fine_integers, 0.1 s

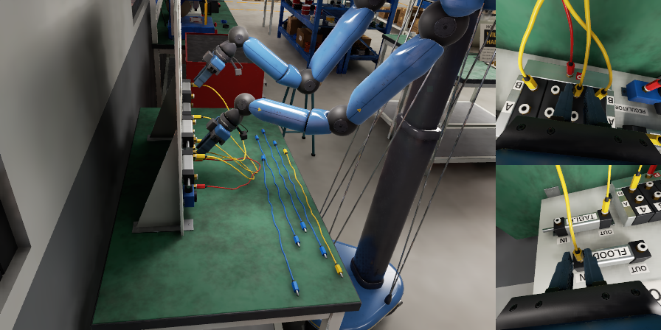R 671 -260 278, 64 0 -77, 1 100 0, 22. L 671 -22 119, 64 -1 -77, 0 100 0, 22. Base. Camera 729 1107 783, -17 -83 -54, -99 15 7
67129,-26028,27819,121,24433,16,2234,67109,-2241,11884,39,24428,-81,2234,0,0,0

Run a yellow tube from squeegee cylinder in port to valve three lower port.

66935,-26032,27882,131,24454,9,2834,66997,-2294,12047,24,24426,-52,2834,-11,-1,0
